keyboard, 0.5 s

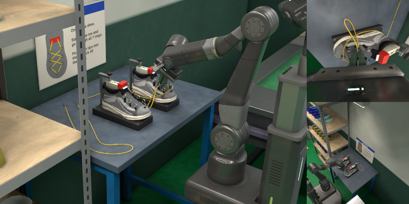R 54 751 1735, -22 88 43, -74 -44 51, 4. Base. Camera 859, 1 44 90, 100 -3 0

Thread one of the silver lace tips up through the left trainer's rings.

> d21 r50 w24 k4 e5 j5 x4
